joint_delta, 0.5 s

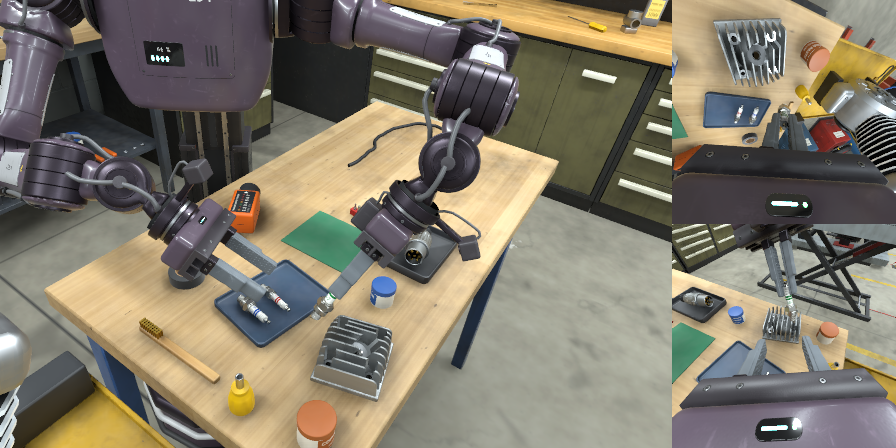R joints 35 13 -39 98 -60 -26 -141, 497 142 138, 25 81 -53, 97 -21 13, 51. L joints 75 66 -70 94 -73 20 1, 530 248 154, 14 -56 -82, 84 -37 40, 11. Torso joints 769. Base. Camera 968 176 588, -79 10 -60, 8 99 7

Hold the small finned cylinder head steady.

R513441469445521423534559 L657428307367439548619489 T499 B500500500
